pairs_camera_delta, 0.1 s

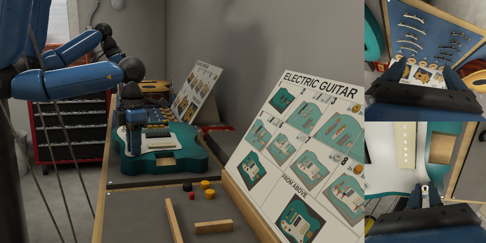R -139 78 861, -2 96 29, 47 26 -85, 20. L -251 -178 1318, 34 86 38, -33 -27 91, 94. Base. Camera 1260, 1 -96 -28

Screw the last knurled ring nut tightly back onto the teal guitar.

R: position x=+0 y=+0 z=+0 rotation rx=+0.0 ry=-0.1 rz=+0.0 grip=+6 | L: position x=+0 y=+0 z=+0 | base forward=+0 left=+0 turn_left=+0.0
